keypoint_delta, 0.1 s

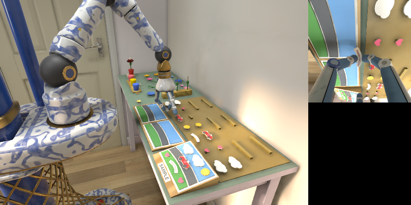R 49 422 798, 6 99 -13, 97 -8 -23, 77, tips 0 -14 147, 12 8 147, -97 56 127. Base. Camera 470, -1 44 90, 100 3 0

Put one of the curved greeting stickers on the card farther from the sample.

R451499511503500497494501499t500500500i499499500m500500500 B500500500
